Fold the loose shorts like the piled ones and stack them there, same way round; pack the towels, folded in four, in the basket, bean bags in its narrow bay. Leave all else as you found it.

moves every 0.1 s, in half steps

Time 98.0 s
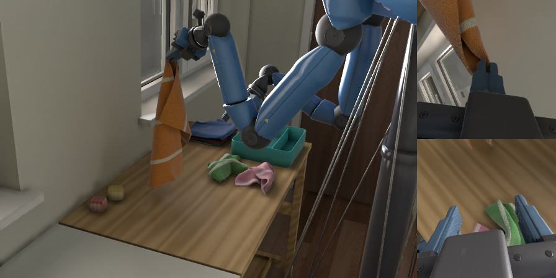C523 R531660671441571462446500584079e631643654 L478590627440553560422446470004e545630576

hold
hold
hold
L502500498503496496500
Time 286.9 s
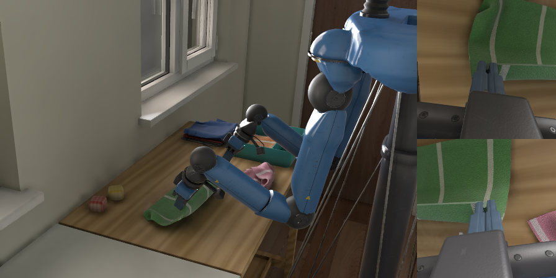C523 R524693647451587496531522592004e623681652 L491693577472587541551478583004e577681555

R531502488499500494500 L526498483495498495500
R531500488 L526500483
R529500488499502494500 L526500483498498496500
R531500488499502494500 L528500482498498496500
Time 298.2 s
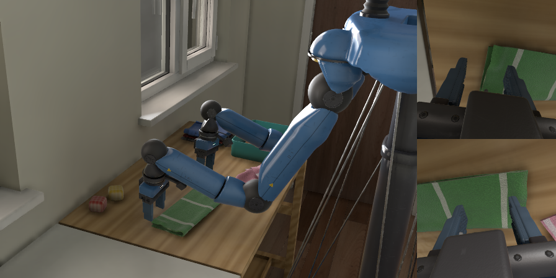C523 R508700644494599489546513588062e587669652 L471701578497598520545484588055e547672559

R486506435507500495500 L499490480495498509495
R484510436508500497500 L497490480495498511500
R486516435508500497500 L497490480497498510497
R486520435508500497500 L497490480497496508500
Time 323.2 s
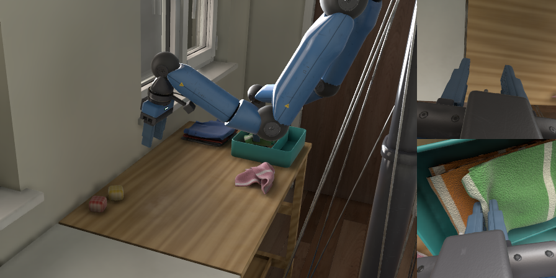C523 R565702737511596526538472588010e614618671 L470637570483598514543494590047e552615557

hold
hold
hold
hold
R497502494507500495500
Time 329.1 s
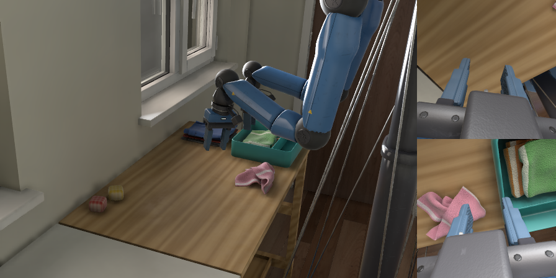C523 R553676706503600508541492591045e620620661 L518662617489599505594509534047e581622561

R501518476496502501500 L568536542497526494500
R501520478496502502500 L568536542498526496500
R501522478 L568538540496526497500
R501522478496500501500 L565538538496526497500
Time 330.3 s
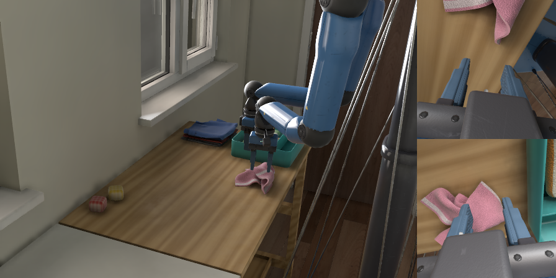C523 R553693693500600501542499591045e624621658 L560692641499600500598501478047e585622565

R501516492498500502500 L532530514500512498500
R501508496 L517514508500506498500
R500502498
L500500500
hold
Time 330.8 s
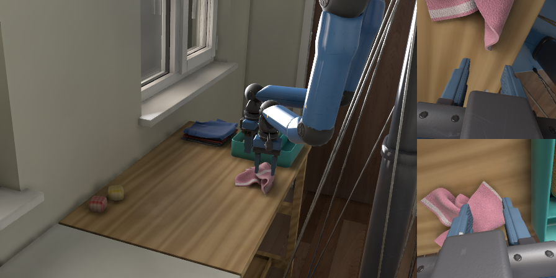C523 R554695692500600500543500590045e624621657 L563695642500600500597500474047e584621567

hold
R500502500500494500500 L500504500500502500500
R500508500498488500497 L502508502500502500497
R502512498498480500500 L502512504500502500500
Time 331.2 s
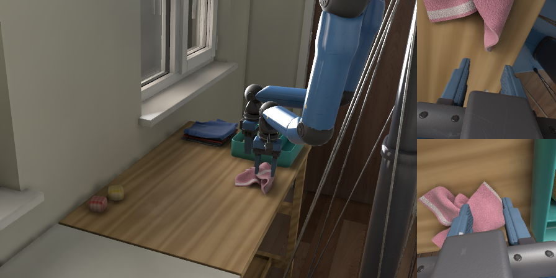C523 R554696692500600499537501593045e624621658 L563696642500600500596500473047e584621567

R502516498498474500500 L502514504
R502518500498474500500 L502516504502504500500
R502516500498474500500 L502518504
R502516498498472500500 L502518504500502500500
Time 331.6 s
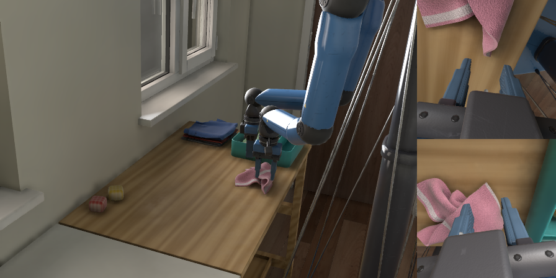C523 R554700692500600498517502599042e623621658 L564700643500600500596500471044e584621568

R500516500498472500500 L502516504500502500500
R500516500498474500500 L502516504500504500500
R502518498498474500497 L502518504500504500500
R502518498498474500500 L502518504
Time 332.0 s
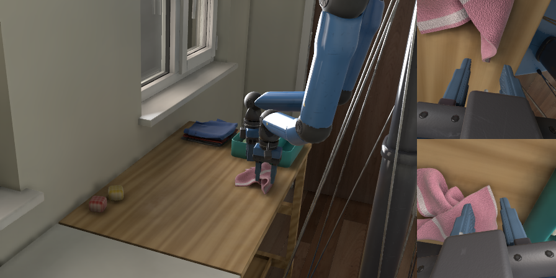C523 R554704691501600496496504600039e622621659 L564704644500600500595500469044e584621570

R502516500498474500500 L502516504500502500500
R502512500498478500500 L502512504500504500500
R502508498498484500500 L502510502
R500504498
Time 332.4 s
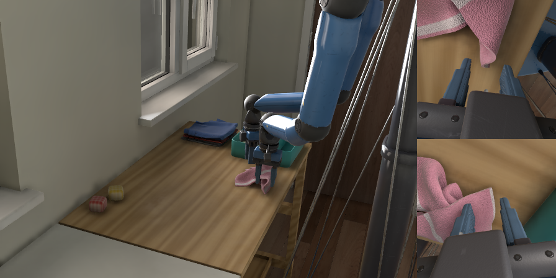C523 R554706691501600495481506598039e621621660 L564707645500600500595500467044e583620572

hold
hold
hold
R500510500 L500510500
R500522500 L500522502
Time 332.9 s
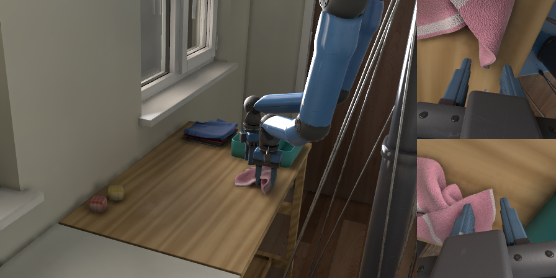C523 R554708691501600495481505598039e620621660 L564708645500600500595500467044e583620573

R500528500 L501528504
R498528502 L500528502
R500524500 L500526502
R500520500 L502522500
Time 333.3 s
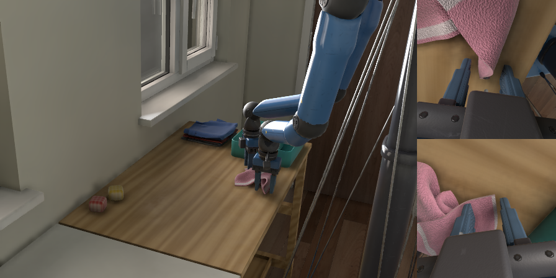C523 R554714691501600495481506598039e617620661 L565715645500600500595500467044e582619576

R500514500 L502514500
R500510500 L500508500
L500504500
L500502500
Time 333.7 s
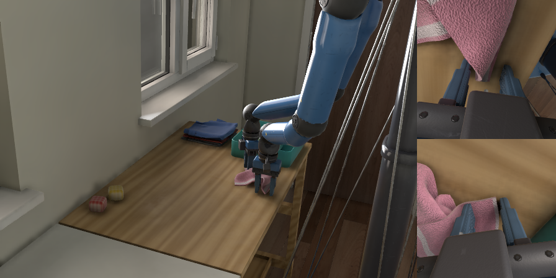C523 R554716691501600495481506598039e616620662 L565716645500600500595500467044e582619577

hold
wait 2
R500504500 L500502500
hold
L500502500
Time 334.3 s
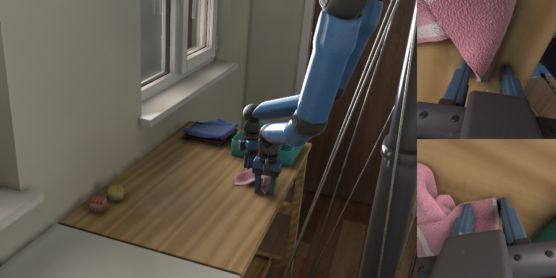C523 R554716691501600494481506598039e616620662 L565717645500600500595500467044e582619578

R502504500
L500502500
hold
hold
R500504500500500500491 L500502500500500500490
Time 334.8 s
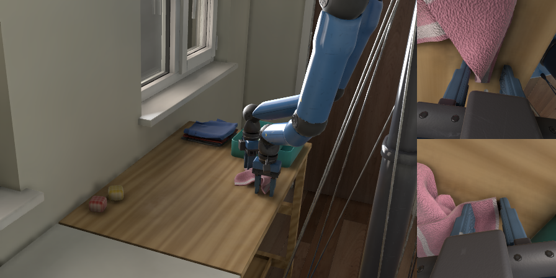C523 R554716691501600494481506598039e616620662 L565717645500600500595500467044e582619578

R502504498
R501504496502500502484 L500500500500500500481
R501504494
R503504494500500500490 L500500500500500500473
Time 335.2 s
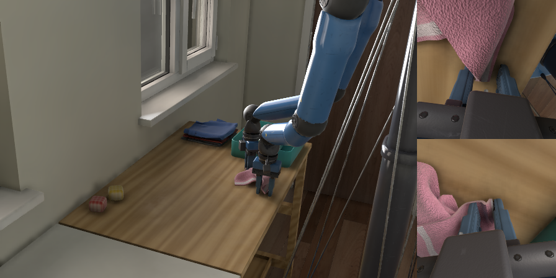C523 R554716690501600495481505598019e616620661 L565717645500600500595500467027e582619578

R503504492500500500490
R503504492500500500491 L500502500500500500490
R503504492500500500495
R503506492500500500495 L500506500500500500494
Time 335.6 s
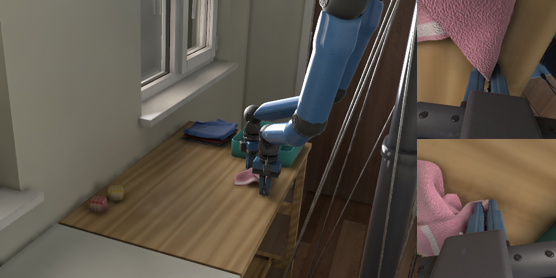C523 R555716688501600494481506598005e617620661 L565717645500600500595500467008e582619578

R503504492 L500506500500500500494
R503504492
R501506494 L500504500
hold
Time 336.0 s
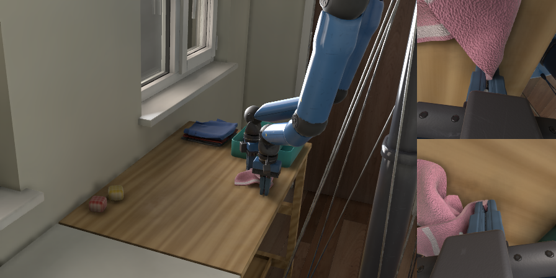C523 R555716687501600495481505598005e618620660 L565717645500600500595500467007e582619578

R500506498500500500490
L500506500
hold
hold
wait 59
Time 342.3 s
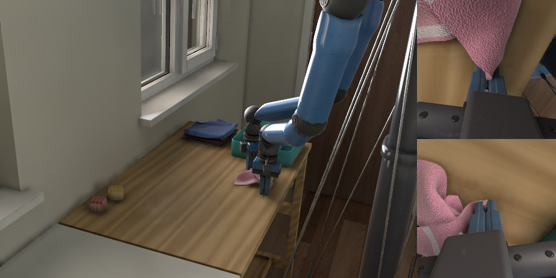C523 R555716687501600495481505598004e618620660 L565717645500600500595500467007e582619578

R502498502 L500498500
R503490506500502502500 L500490500
R501480508499504504500 L496476501500502502500
R501470508499504504500 L496466499
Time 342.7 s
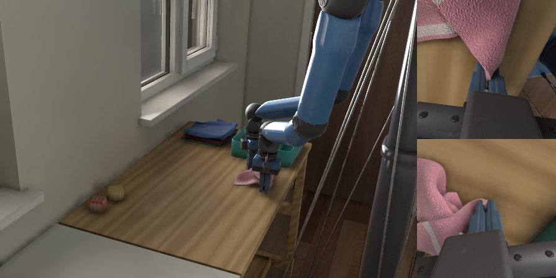C523 R555713689499600494483506598004e620621659 L564714645499600500594501466007e582620576

R499464508501504504500 L494462499502502502500
R497462506499504504500 L492462497502502502500
R493460507499504504500 L490458497501502504500
R491460507499506504500 L487458496
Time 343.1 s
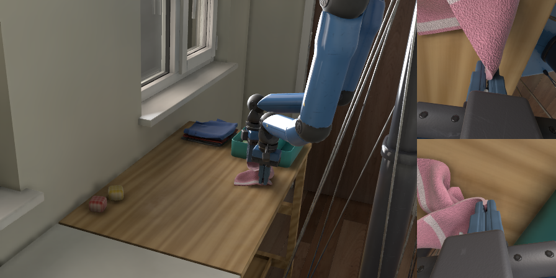C523 R554705690496600494485506599004e624621658 L563706645498600501594503465007e584621571

R491460505499506506500 L486458498500502502500
R488456503499508508500 L483456496501504504500
R484452502500510512500 L477452493499504506500
R480448501500512512500 L468448490499504506500
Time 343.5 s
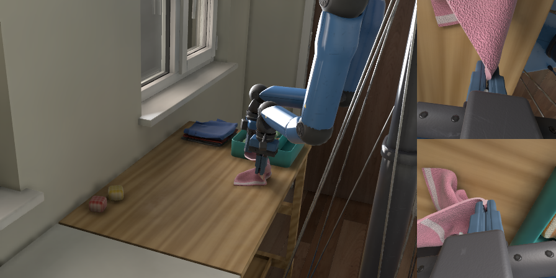C523 R551694691487599493492506599004e627622657 L558694643494600501593506463007e584621568

R476446499500512512500 L460446487499504506500
R469444496500512514500 L454444486499502506500
R465444496500512514500 L448444484499502506500
R465444494500512512500 L444444485499504506500
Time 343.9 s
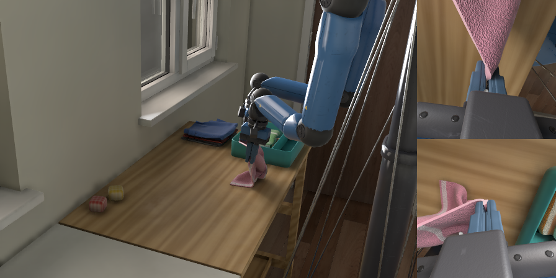C523 R544682690477597495500505600004e628622656 L547682640490599501591510461007e584621566

R465444492500512512500 L442444485499504506500
R465446492500512514500 L442446485499504506500
R467450494498512514500 L442450485499504506500
R467452494498512514500 L442452487499502508500
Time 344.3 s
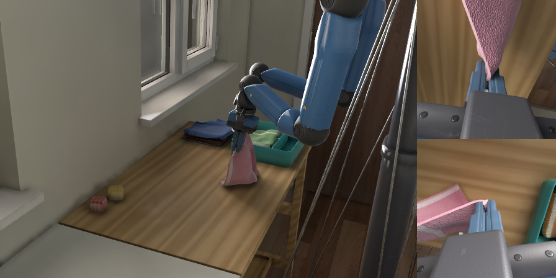C523 R537670689467594496508507599004e628622656 L534670637485599501590514458007e582621567

R467452492498512514500 L442454489499502508500
R466454490498512514500 L442454491499504506500
R466456490496512513500 L440456489499504506500
R464456488496512513500 L438456490501502506500
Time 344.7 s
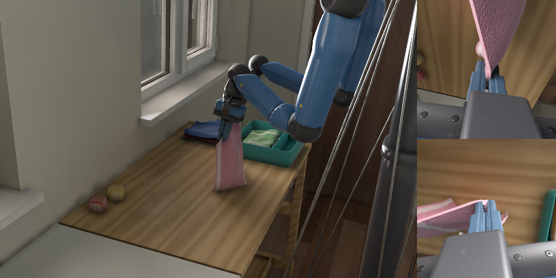C523 R529660686457590498516510598004e627622656 L521660635481598501588518456007e578620570

R464458486496510515500 L436456492499502506500
R466460486496510515500 L434458492499504506500
R466460486496512515500 L433460492499504506500
R464460484498512514500 L431460493499502506500
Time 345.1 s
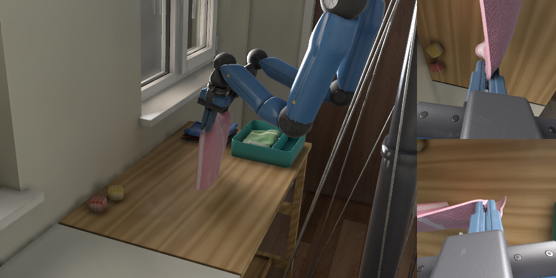C523 R521651683447585499523515596004e625621656 L506651633477597501586521453007e571618575

R462460483498512512500 L429460493499502506500
R461462481496510513500 L431464493499504506500
R470472486495508511500 L443472495501504506500
R481480490497506508500 L457480497501502504500
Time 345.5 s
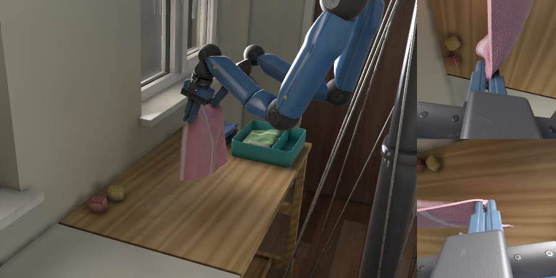C523 R515644680441581501527519594004e622621656 L493644632473596501584524452007e563615579

R489488495 L478488499
R498496498500502502500 L496494499500500502500
L502498500
hold
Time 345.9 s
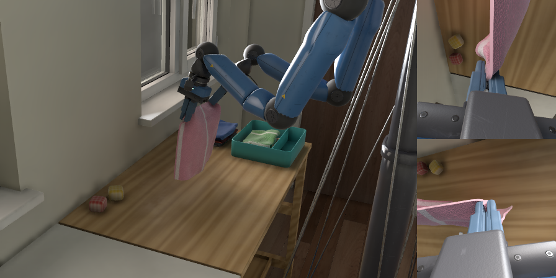C523 R513643679439579502528520594004e622621656 L491643631472596501584525451007e562615580

hold
hold
hold
hold
